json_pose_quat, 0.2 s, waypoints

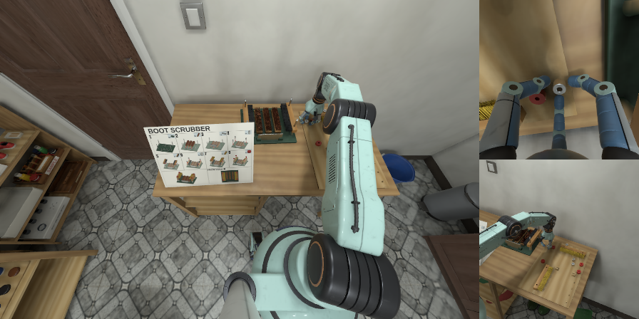R 667 -179 29, 0 0 -100, 69 73 0, 33, tips 0 -25 147, 21 12 146, -21 13 146. Base. Head 0 62. Camera 34 210 741, 47 0 -88, 0 -100 0
{"arm": {"position": [0.667, -0.179, 0.029], "rotation": [0.002, 0.369, 0.929, 0.001], "gripper": 0.033, "thumb": [0.000, -0.025, 0.147], "index": [0.021, 0.012, 0.146], "middle": [-0.021, 0.013, 0.146]}, "base": [0.000, 0.000, 0.000], "head": [0.001, 1.082]}

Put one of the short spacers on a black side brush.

{"arm": {"position": [0.667, -0.179, 0.028], "gripper": 0.031, "thumb": [0.000, -0.022, 0.147], "index": [0.020, 0.011, 0.147], "middle": [-0.019, 0.011, 0.147]}}
